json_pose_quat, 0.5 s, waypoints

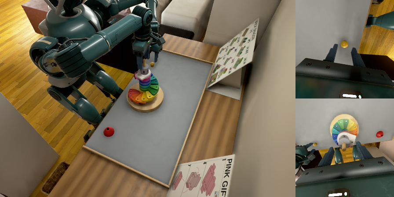R 404 -66 1011, 0 0 -100, -3 -100 0, 70. L 361 201 809, 0 0 -100, -97 24 0, 44. Base. Camera 638 -686 1564, -21 59 -78, 95 32 -1
{"right": {"position": [0.404, -0.066, 1.011], "rotation": [0.001, -1.000, 0.013, 0.000], "gripper": 0.070}, "left": {"position": [0.361, 0.201, 0.809], "rotation": [0.000, 0.615, -0.789, -0.001], "gripper": 0.044}, "base": [0.000, 0.000, 0.000]}

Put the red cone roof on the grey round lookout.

{"right": {"position": [0.344, -0.116, 0.994], "rotation": [0.001, -1.000, 0.012, -0.001]}, "left": {"rotation": [0.000, 0.620, -0.785, -0.001]}}
